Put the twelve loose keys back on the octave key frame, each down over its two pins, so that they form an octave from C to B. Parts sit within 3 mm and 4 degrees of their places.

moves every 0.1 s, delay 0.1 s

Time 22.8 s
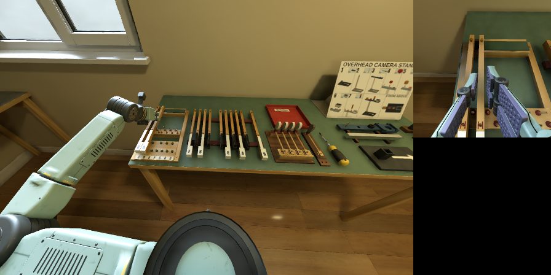C547 R436605388504568573600500495018e409579258

R541484498
R549490498
R553495498
R553499498
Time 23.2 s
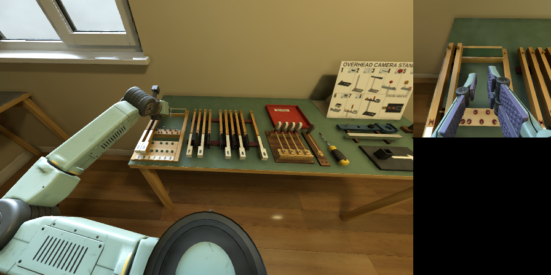C547 R456600387503568573600500496018e410574265

R552500498
R552500498499501500500e509488529
R553500498
R552500497
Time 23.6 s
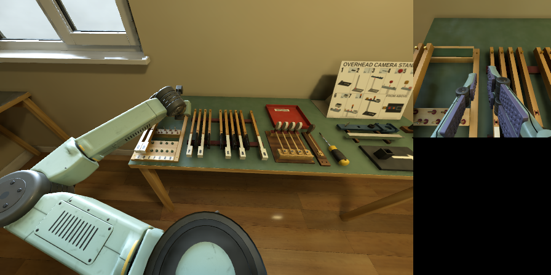C547 R480600386504569572600500495018e414569278

R552500497
R553500498
R553502498
R552503498
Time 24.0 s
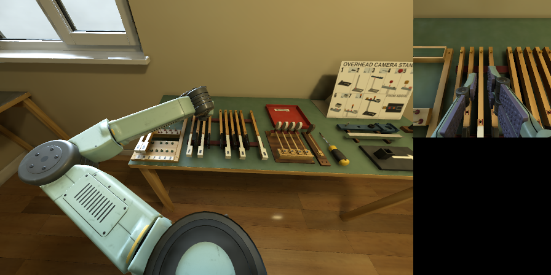C547 R503600385504569572600500495018e423566295

R551507498
R547512498499500500500e529496535
R538518498e525500528
R526521498
